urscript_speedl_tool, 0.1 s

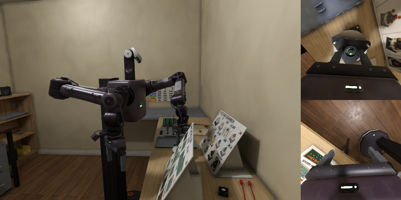R -166 400 756, 0 100 0, -65 0 76, 110. L 194 450 1088, 4 100 5, 81 0 -58, 54. Base. Camera 545, 0 15 99, 100 3 0

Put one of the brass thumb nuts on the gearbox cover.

speedl(in_tool([0.000, 0.000, 0.000, 0.00, 0.00, 0.00]), a=5) # right
rq_move(0) # right
speedl(in_tool([0.002, 0.004, -0.014, 0.00, 0.00, 0.00]), a=5) # left
rq_move(131) # left
set_base([0.000, 0.000, 0.00])
